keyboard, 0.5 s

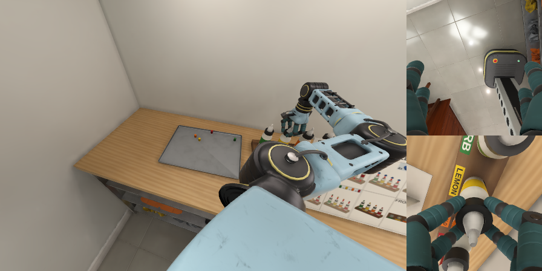R 437 468 506, 1 100 0, -18 0 98, 20, tips 20 -17 130, 19 19 130, -19 18 130, -19 -18 130. L -527 362 -126, 0 100 0, 58 0 81, 112, tips 19 66 131, 19 -66 131, -19 -66 131, -19 66 131. Base. Head -54 44. Camera 627, 0 70 72, 100 0 0

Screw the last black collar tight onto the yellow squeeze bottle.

R> f1 e59 x15
